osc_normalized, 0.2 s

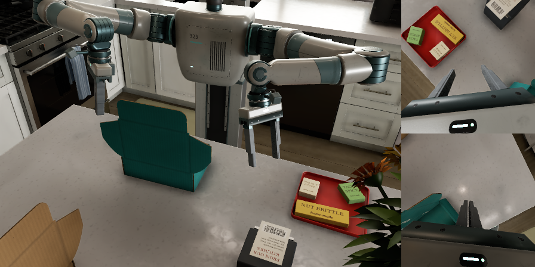R 589 -227 179, 16 -7 -98, -72 -69 -7, 5. L 576 314 105, 29 23 -93, 75 -66 8, 82. Base. Camera 1457 385 808, -78 -24 -58, -30 95 1

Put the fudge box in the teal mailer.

[0.002, -0.082, 0.057, 0.052, 0.095, -0.177, 1.00, -0.001, 0.200, -0.028, -0.047, 0.054, 0.210, -0.37, 0.000, 0.000, 0.000]
